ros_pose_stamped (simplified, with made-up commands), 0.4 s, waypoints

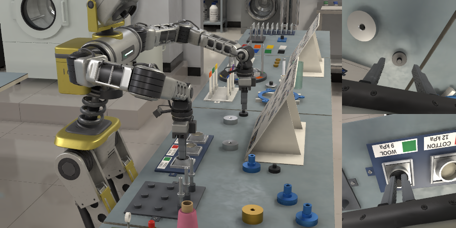R 323 -106 866, 0 0 -100, -11 99 0, 12. L 435 443 871, 0 0 -100, -21 98 0, 60. Base. Camera 768 -1701 1567, -27 91 -32, 96 28 -2
right_pose: {position: {x: 0.3235, y: -0.1064, z: 0.8657}, orientation: {x: 0.054, y: -0.999, z: 0.000, w: 0.001}}
right_gripper: {position: 0.0119}
left_pose: {position: {x: 0.4348, y: 0.4426, z: 0.8707}, orientation: {x: -0.106, y: 0.994, z: -0.001, w: 0.000}}
left_gripper: {position: 0.0601}
base: {forward: 0.0000, left: 0.0000, turn_left: 0.000}

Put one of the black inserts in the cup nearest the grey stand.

right_pose: {position: {x: 0.3236, y: -0.1064, z: 0.8658}, orientation: {x: 0.054, y: -0.999, z: 0.000, w: 0.001}}
right_gripper: {position: 0.0339}
left_pose: {position: {x: 0.4345, y: 0.4423, z: 0.8707}, orientation: {x: -0.106, y: 0.994, z: -0.001, w: 0.000}}
